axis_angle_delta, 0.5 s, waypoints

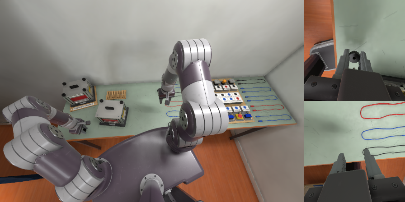R 328 -258 205, 0 1 -100, -25 -97 0, 44. L 411 335 47, 1 0 -100, 90 -43 1, 24. Base. Camera 4 -25 889, 45 -20 -87, -39 -92 0

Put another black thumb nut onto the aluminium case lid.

right position: 0.0 0.0 0.0
left position: 1.2 -5.0 8.6; rotation: -0.02 0.00 1.00 52.9; gripper: 1.5
base: 0.0 0.0 0.0
